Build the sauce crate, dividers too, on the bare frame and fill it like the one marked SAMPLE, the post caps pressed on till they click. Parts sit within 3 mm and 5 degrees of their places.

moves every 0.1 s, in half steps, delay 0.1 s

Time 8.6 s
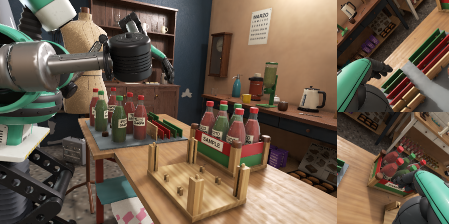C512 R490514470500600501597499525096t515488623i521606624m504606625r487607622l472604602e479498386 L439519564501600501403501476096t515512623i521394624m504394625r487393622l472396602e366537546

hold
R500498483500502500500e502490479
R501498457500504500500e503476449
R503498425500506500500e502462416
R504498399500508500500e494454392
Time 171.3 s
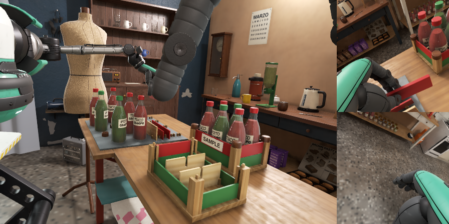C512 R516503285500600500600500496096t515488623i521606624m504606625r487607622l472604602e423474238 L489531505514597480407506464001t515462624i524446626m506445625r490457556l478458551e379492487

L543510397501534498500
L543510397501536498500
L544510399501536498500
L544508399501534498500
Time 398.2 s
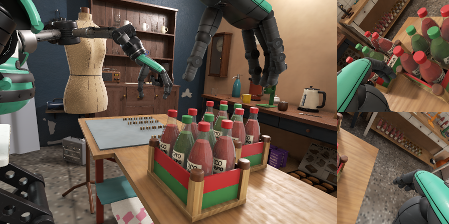C512 R523503338500600500597500524096t515488623i521606624m504606625r487607622l472604602e448473266 L487519437502600500400502501065t515493625i524413625m506413625r490460566l479461560e395471491

L486436407e536454465
L497440402e548456457
L502442403e550456450
L502450403e551460444
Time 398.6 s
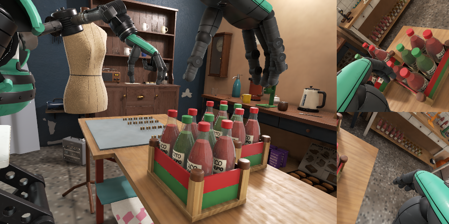C512 R524503338500600500597500524096t515488623i521606624m504606625r487607622l472604602e448474266 L485508420501600501400501501065t515493625i524413625m506413625r490460566l479461560e403461482

L504458409e547466445
L504488436e533478460
L500518466e521498481
L500524490
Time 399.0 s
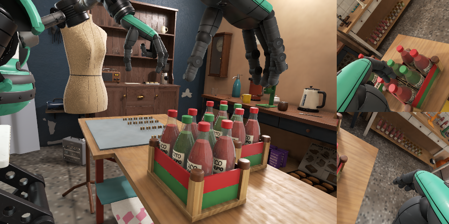C512 R524503338500600500597500524096t515488623i521606624m504606625r487607622l472604602e448474266 L485503404501600501400501501065t515493625i524413625m506413625r490460566l479461560e410457474

hold
hold
hold
hold
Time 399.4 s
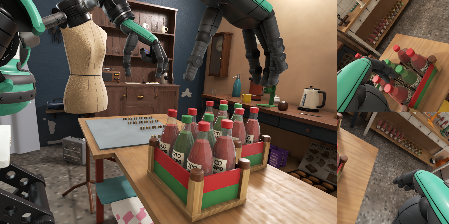C512 R524503338500600500597500524096t515488623i521606624m504606625r487607622l472604602e448474267 L485505404501600500400501501065t515493625i524413625m506413625r490460566l479461560e411457474

hold
L522506507t500494500i500506500m500506500
L548514513t500490500i500510500m500510500
L577524519500500497500t500489499i500505500m500505499r500500499l500500499
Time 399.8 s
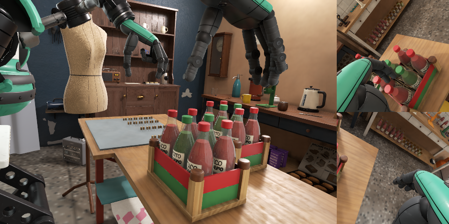C512 R523503338500600500597500524096t515488623i521606624m504606625r487607622l472604602e448474266 L488506404501600500400501501059t515490625i524416625m506416626r490460566l479461560e413459473

L595530523t500499500m500501500r499500500l501500500e539528479
L602532526t500498500i500503500m500503500e540526474
L603532528500498497500t500489499i499508499m500507499r500500499l500500499
L603532528t500499500i500502500m500502500r501500500l500500501
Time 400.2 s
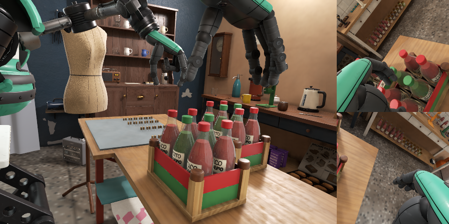C512 R524503338500600500597500524096t515488623i521606624m504606625r487607622l472604602e448474266 L507512409501600501400501501047t515484624i524422625m506422625r490460566l479461559e421465468

L605534527499500496500t500492499i500504499m500504499l500499500
L599536526t500505501i501498501m500499501r500500501l500500501
L588540521499500496500t500503500i500499500
L558544513e531552471
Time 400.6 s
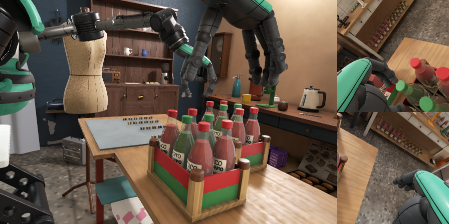C512 R524503338500600500597500524096t515488623i521606624m504606625r487607622l472604602e448474266 L528519414502600500400502501039t515479624i524425625m506425625r490460566l479461560e431475459

L527542508t500502500m500499500e516548491
L508528504
hold
hold
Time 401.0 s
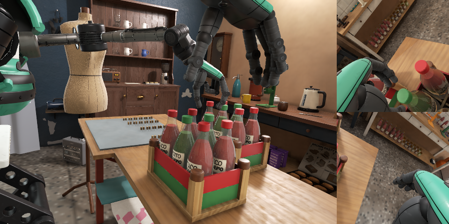C512 R524503338500600500597500524096t515488623i521606624m504606625r487607622l472604602e448474266 L534526416504600500400504501044t515483624i523424625m506424625r490460566l478461560e433481457

hold
hold
hold
L502514499
L503528498e503526500
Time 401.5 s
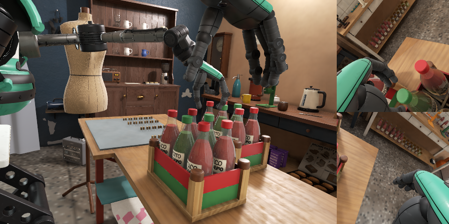C512 R524503338500600500597500524096t515488623i521606624m504606625r487607622l472604602e448474266 L534527416504600500400504501044t515483624i523424625m506424625r490460566l478461560e433481457

L503534498e503532500
L502532499e501526502
L500528500e500518503
L497530500
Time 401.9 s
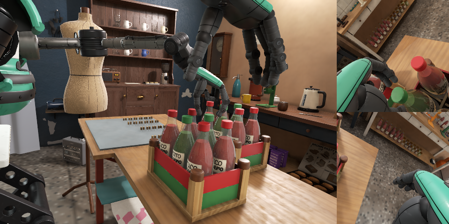C512 R524503338500600500597500524096t515488623i521606624m504606625r487607622l472604602e448474266 L535533416504600500400504501044t515483624i523424625m506424625r490460566l478461560e434487457

L498524501
L500520500
L500512500
hold
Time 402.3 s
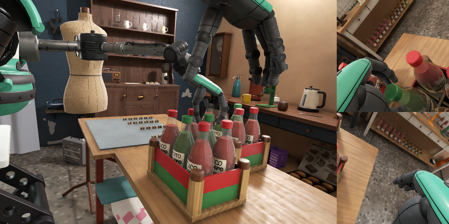C512 R524503338500600500597500524096t515488623i521606624m504606625r487607622l472604602e448474266 L534538416504600500400504501044t515483624i523424625m506424625r490460566l478461560e434489458

hold
Lt500494500i500505500m500506500
Lt500488500i500511500m500511500
Lt500488500i500511500m500512500
Lt500493500m500504500
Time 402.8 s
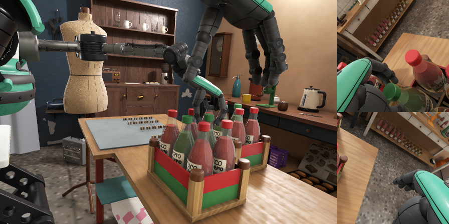C512 R524503338500600500597500524096t515488623i521606624m504606625r487607622l472604602e448474266 L534538416504600500400504501028t515475625i524431625m506431626r490460566l478461560e434489458

Lt501490497i499504499m500505498r500500499l500500499
Lt502475491i498511497m500511495r500500497l501500497
Lt504463482i498518493m499518491
Lr500500497l501499497
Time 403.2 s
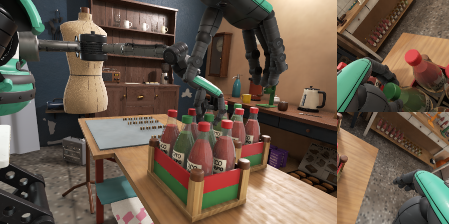C512 R524503338500600500597500524096t515488623i521606624m504606625r487607622l472604602e448474266 L534538416504600500400504501020t515470624i524434625m506435625r490460564l479461558e434489458

Lt505464483i497520492m499519491r500500497l501499497
Li497520493r500500497
Lr500500497l500500498
Lr500500497l500500498
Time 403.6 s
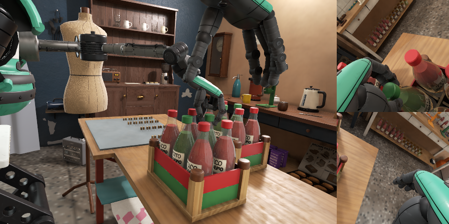C512 R524503338500600500597500524096t515488623i521606624m504606625r487607622l472604602e448474266 L534538415504600500400504501019t515469624i525435625m504436624r490460560l479460554e434489458

hold
Lt504464483m501518492r500499498l500499498
hold
hold
Lt503465484i496518493r499499499l500499499
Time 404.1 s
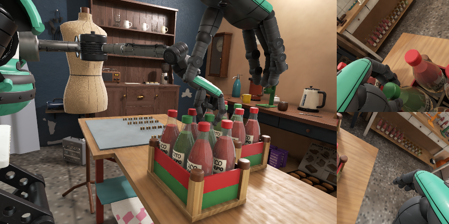C512 R524503338500600500597500524096t515488623i521606624m504606625r487607622l472604602e448474266 L534538416504600500400504501019t516469624i525435625m505435625r490459558l479459552e434489458

Lt503466484m500518492
hold
Lt503467485r500499499
L500496500
L500494500
L500492500
L500488500
L499486498
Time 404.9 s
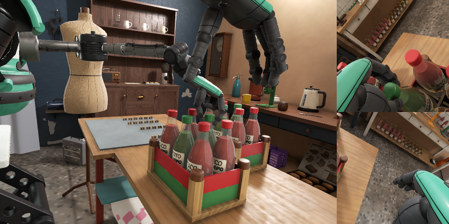C512 R524503338500600500597500524096t515488623i521606624m504606625r487607622l472604602e448474266 L535538416504600500400504501019t515470624i525435625m506435625r490458556l478458551e434489457

L497488500t503467486i496518494m499517493r500499499
L497492500t503468486
hold
hold
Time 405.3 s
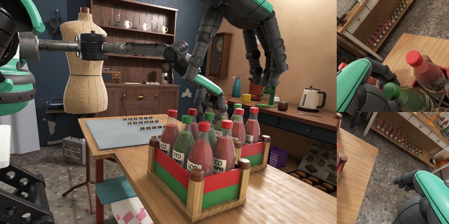C512 R524503338500600500597500524096t515488623i521606624m504606625r487607622l472604602e448474266 L535537416504600500400504501019t515470624i523435625m505435625r490457556l478458551e434489458

L497494500t503470488i498517494m501516493
L496494501
L496494501t502471488m501515493
L496496501i497516494
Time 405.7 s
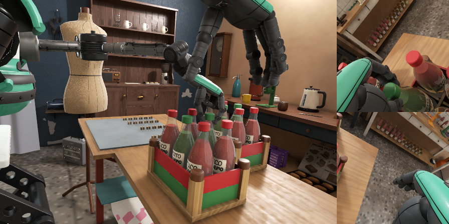C512 R524503338500600500597500524096t515488623i521606624m504606625r487607622l472604602e448474266 L534537416504600500400504501020t516470624i524435625m506435625r490457556l478458551e434489458

L494498499t502472488
L494502499t502472489m500514494
L496504501
L497506502t501478492i498512496m500511495
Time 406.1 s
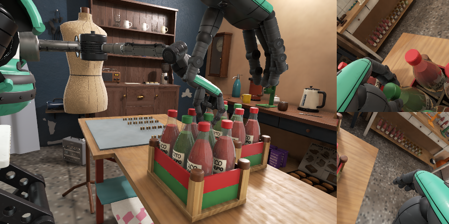C512 R524503338500600500597500524096t515488623i521606624m504606625r487607622l472604602e448474266 L534538416504600500400504501020t515470624i524435625m506435625r490457556l478458551e433489458

Lt500492498i499504499m500504499
Lt500501500i500499500m500499500
L501504502t500501500i500499500m500499500
Lt500501500i500498500m500498500
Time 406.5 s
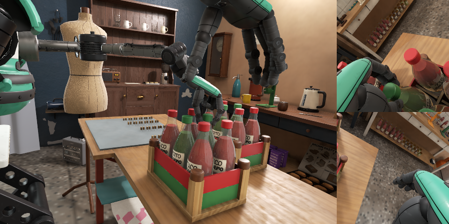C512 R523503338500600500597500524096t515488623i521606624m504606625r487607622l472604602e448474266 L533538416504600500400504501023t516472624i524434625m506434625r490457556l478458551e433489459

Lt500502500i500498500m500498500
Lt500506500i500495500m500494500r500501501l500501501
Lt500510500i500491500m500493500r500501502l500501504
Lt499507500i500494500r500502506l500501503
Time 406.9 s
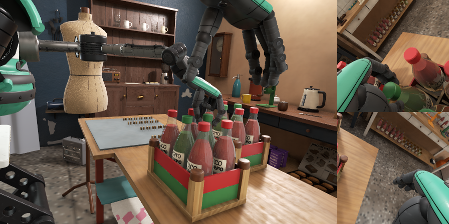C512 R524503338500600500597500524096t515488623i521606624m504606625r487607622l472604602e448474266 L534539416504600500400504501031t516476624i524430625m506430625r490458556l478459552e433490459

Lt499503500i500498500r500501504l501501505
Lr500503504l501501504
Lr500502503l501501504
Lr500501503
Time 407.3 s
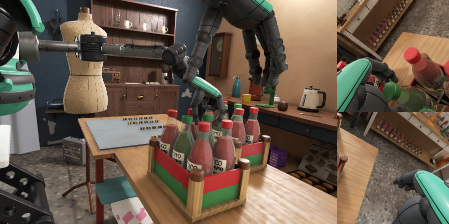C512 R524503338500600500597500524096t515488623i521606624m504606625r487607622l472604602e448474266 L534539416504600500400504501040t515481624i524426625m506426625r490461562l479461558e433490459

hold
Lr500500502l500500501
Lr500499502
L499496498
L500494497t500497500i500503500m501503500
L500494497t500492500i500509500m501509500
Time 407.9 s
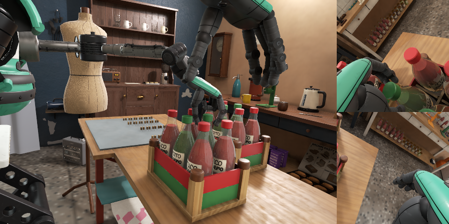C512 R524503338500600500597500524096t515488623i521606624m504606625r487607622l472604602e448474266 L533538416504600500400504501040t515481624i524426625m506426625r490460566l479461559e433489458

Lt500488500i500512500m500512500
Lt500489500i500505500m500506500
Lt500496500i500505500m500501500
Lt501488496i498507498m500507497r500500499l500500499
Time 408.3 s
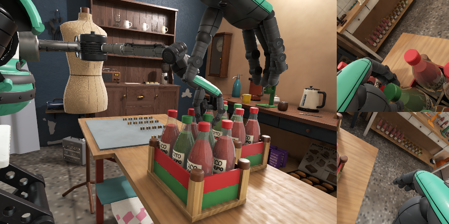C512 R524503338500600500597500524096t515488623i521606624m504606625r487607622l472604602e448474266 L534538415504600500400504501023t515473625i525435626m507434626r490460566l479461559e434489458

Lt503474490i497515495m499515493r500500497l500500497
Lt505463483i497520492m499520490l501500497
Lr500500497
L498496501t505462483i497521492m499520491r500500497l501499498
L500492500t505463483l501500498
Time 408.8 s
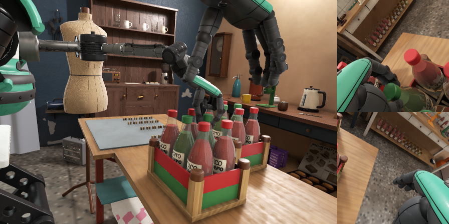C512 R524503338500600500597500524096t515488623i521606624m504606625r487607622l472604602e448474266 L534538415504600500400504501020t515471624i525437625m507436625r490460563l479461556e433489458

L500490500t504465484i495519493m498520491r500500497l500500498
L501490502t504468486i495517494m498518492r500500497l500500498
L501488502t503471489i496515495m498516493l500500498
L501490502t503474490i498514495m499514494r500499498l500499498
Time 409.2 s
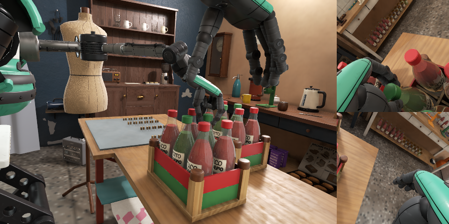C512 R524503338500600500597500524096t515488623i521606624m504606625r487607622l472604602e448474266 L534538416504600500400504501020t515471624i524436626m506436625r491460559l479460554e434489458

Lt503476491m500513494l500499498
Lt502478492i498513496m501512495r499499498
Lt502479493i498512496m500511495r499499499l500499499
Lt502478493
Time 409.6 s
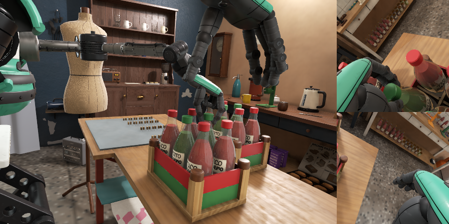C512 R524503338500600500597500524096t515488623i521606624m504606625r487607622l472604602e448474266 L534537416504600500400504501020t515472624i524436626m506436626r490459557l479459551e434489458

Lt502476492i497513496m499512495r500498499
L498492501
L498490501t502474490i497514495m500513494
Lt502473490
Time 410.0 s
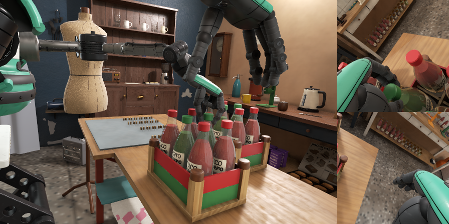C512 R524503338500600500597500524096t515488623i521606624m504606625r487607622l472604602e448474266 L534537416504600500400504501020t515472624i524436626m505437625r490457556l478459551e434489458

L497494500
L498494501t503472490i498515495m500514494
L498498501t503472489
L498502501
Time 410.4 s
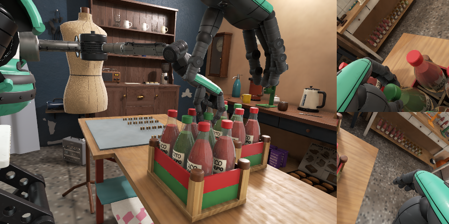C512 R524503338500600500597500524096t515488623i521606624m504606625r487607622l472604602e448474266 L534537416504600500400504501020t515472624i524437626m506437625r490457556l478459551e434489458

L497510500t502479493i498511497m500510496
L497506500t500493499i499504499m500504499
Lt500501500i500499500m500499500
Lt500501500i500499500
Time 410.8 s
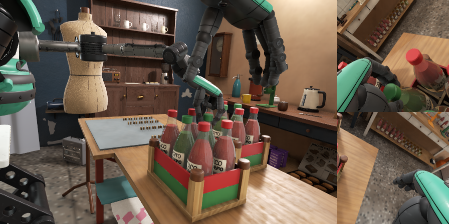C512 R523503338500600500597500524096t515488623i521606624m504606625r487607622l472604602e448474266 L534538416504600500400504501022t515473624i524436626m506436626r490457556l478459551e433490458

Lt500501500i500498500m500498500
Lt500502500i500498500m500498500
Lt500505500i499494500m500494500r500501501l500501501
Lt500508499i499491499m500490499r500502504l501502503
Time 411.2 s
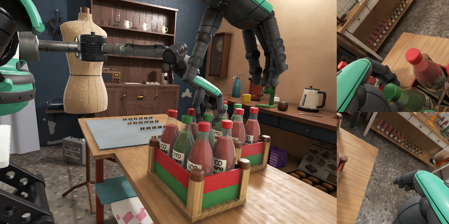C512 R524503338500600500597500524096t515488623i521606624m504606625r487607622l472604602e448474266 L534538416504600500400504501027t514475624i524434626m506433626r490457556l478459551e434490458

Lt500505500m500492500l500502505
Li500496500m500496500r500501507
Ll500500502
Lt501500500m500501500r500500504l501500502
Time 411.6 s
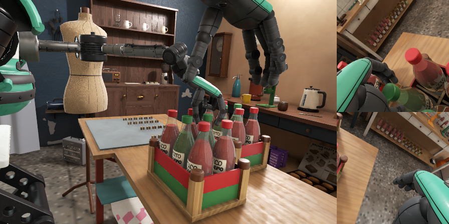C512 R524503338500600500597500524096t515488623i521606624m504606625r487607622l472604602e448474266 L534538416504600500400504501041t514481624i524425625m506425626r490460562l478461556e433490458

Lr500500502
Lr500500502l500500502
Ll500500502
L500496500
L500478500
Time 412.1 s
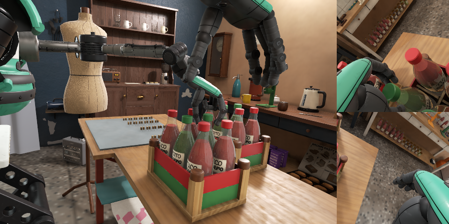C512 R524503338500600500597500524096t515488623i521606624m504606625r487607622l472604602e448474266 L534538416504600500400504501040t515481624i524425626m506426625r490459566l479461559e433490458

L500456500t500503500i500498500m500497500
L496438501t500508500i500492500m500491500e497464500
L489430498t500512500i500488500m500488500
L470428492
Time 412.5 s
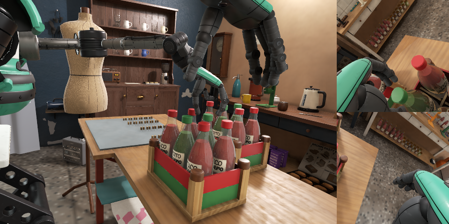C512 R524503338500600500597500524096t515488623i521606624m504606625r487607622l472604602e448473266 L533527416504600500400504501055t515488624i524418626m506418626r490459566l479461559e433484459

L448434485
L425440480501500502500
L411446478
L402452476500500503500e461464542
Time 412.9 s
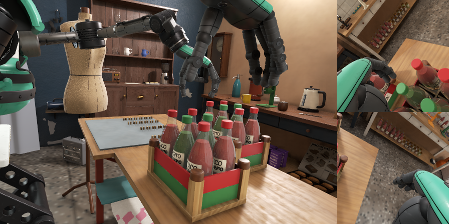C512 R524503338500600500597500524096t515488623i521606624m504606625r487607622l472604602e448473266 L517514412504600501400504501065t515493624i524413626m506413625r490459566l479461559e427477466

L401454474e459460536
L401454474499500506500
L401454474
L403458473
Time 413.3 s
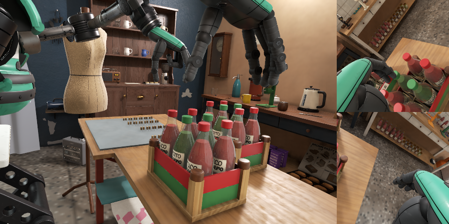C512 R524503338500600500597500524096t515488623i521606624m504606625r487607622l472604602e448474266 L499505407503600500400503501065t515493624i524413626m506413625r490459566l479461559e419470473

L409468476501500504500
L437496483
L467520491
L488524496
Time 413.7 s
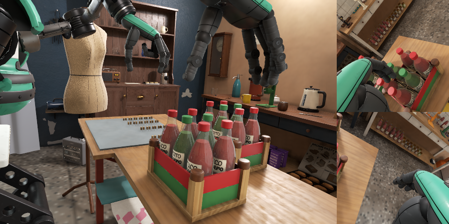C512 R523503338500600500597500524096t515488623i521606624m504606625r487607622l472604602e448474266 L485504404502600501400502501065t515493624i524413626m506413625r490459566l479461559e415468476

hold
hold
hold
hold
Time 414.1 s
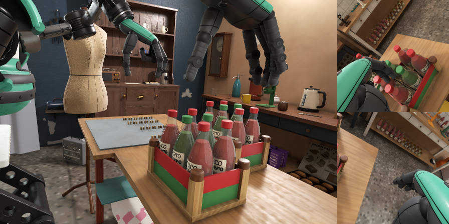C512 R524503338500600500597500524096t515488623i521606624m504606625r487607622l472604602e448474266 L485505404501600501400501501065t515493624i524413626m506413625r490459566l479461559e415468476

L500500500
hold
L502502499
hold
hold
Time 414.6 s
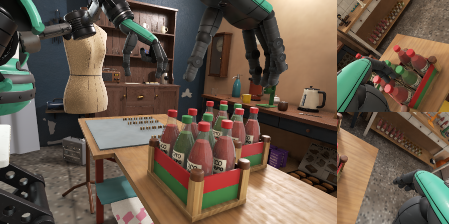C512 R524503338500600500597500524096t515488623i521606624m504606625r487607622l472604602e448474266 L485505403501600501400501501065t515493624i524413626m506413625r490459566l479461559e416468476

hold
hold
hold
hold
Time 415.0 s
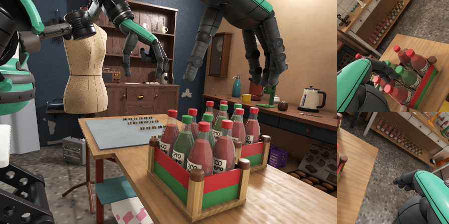C512 R524503338500600500597500524096t515488623i521606624m504606625r487607622l472604602e448474266 L485505403501600501400501501065t515493624i524413626m506413625r490459566l479461559e416468476

hold
hold
hold
hold
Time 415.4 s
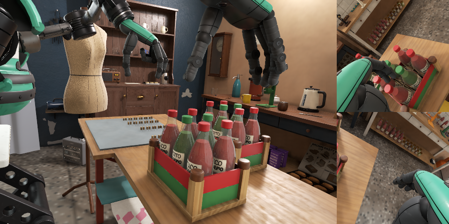C512 R524503338500600500597500524096t515488623i521606624m504606625r487607622l472604602e448474266 L485505403501600501400501501065t515493624i524413626m506413625r490459566l479461559e416468476

done
